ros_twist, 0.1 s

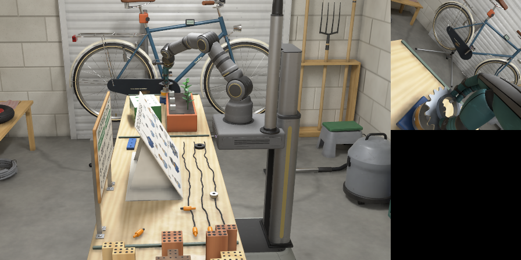R 404 -441 119, 0 0 -100, 1 -100 0, 38, tips 12 14 104, 20 65 105, 5 64 105. Base. Camera 387 2122 766, -5 -94 -34, -100 6 0

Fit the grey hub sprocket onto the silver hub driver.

twist: {linear: {x: 0.003, y: 0.000, z: -0.048}, angular: {x: 0.00, y: 0.00, z: 0.00}}
gripper: {position: 0.023}
thumb: {thumb_x: 0.000, thumb_y: 0.000, thumb_z: 0.000}
index: {index_x: 0.000, index_y: 0.000, index_z: 0.000}
middle: {middle_x: 0.000, middle_y: 0.000, middle_z: 0.000}
cmd_vel: {linear: {x: 0.000, y: 0.000}, angular: {z: 0.00}}
